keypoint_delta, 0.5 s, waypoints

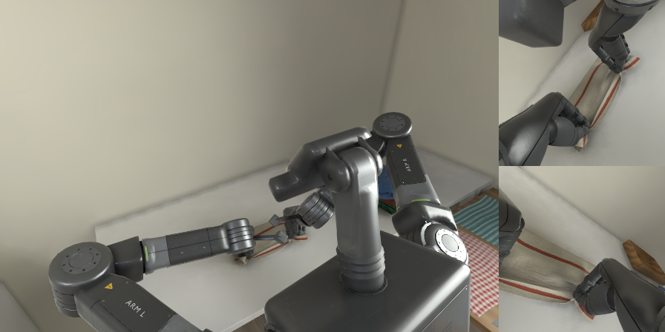R 101 658 663, -2 100 6, -24 -6 97, 0, tips 12 43 123, 21 43 123, 3 49 126, -13 47 122, -28 49 109. L -33 656 585, 0 100 6, -2 6 -100, 0, tips 14 -44 124, 21 -51 126, 4 -50 125, -12 -47 121, -28 -49 109. Base. Camera 675, -2 51 86, 100 5 0

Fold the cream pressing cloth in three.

R500501500511502458490497542t502473502i500533502m502526499r500524500l499526501 L500500500499503454501498546t500530500i499473499m500475499r500473501l500469501 B500500500
